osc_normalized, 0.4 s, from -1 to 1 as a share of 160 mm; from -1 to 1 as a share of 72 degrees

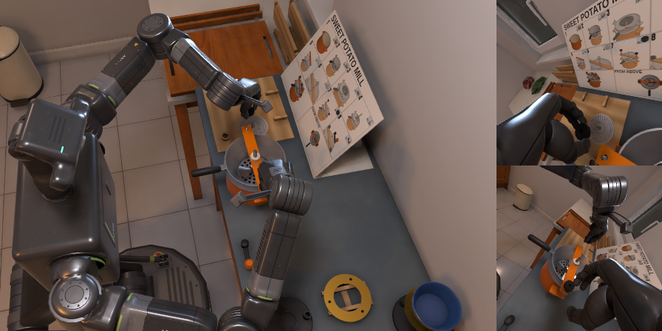R 464 -22 220, 1 5 -100, 3 100 5, 35, tips 15 22 124, 24 71 125, 7 72 125, -10 40 66, -22 39 59. L 477 269 167, 2 3 -100, -59 -81 -4, 22, tips 15 -26 124, 24 -63 125, 6 -62 125, -10 -42 56, -22 -42 51. Base. Camera 306 -509 1182, 11 50 -86, 98 -20 1

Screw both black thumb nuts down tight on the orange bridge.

[0.018, 0.161, -0.091, -0.007, 0.000, 0.219, 0.28, 0.000, 0.000, 0.000, 0.000, 0.000, 0.000, 0.000, 0.000, 0.000, 0.000, 0.000, 0.000, 0.000, 0.000, 0.000, -0.076, -0.232, 0.040, 0.001, -0.003, 0.084, 0.85, 0.000, 0.000, 0.000, 0.000, 0.000, 0.000, 0.000, 0.000, 0.000, 0.000, 0.000, 0.000, 0.000, 0.000, 0.000, 0.000, 0.000, 0.000]
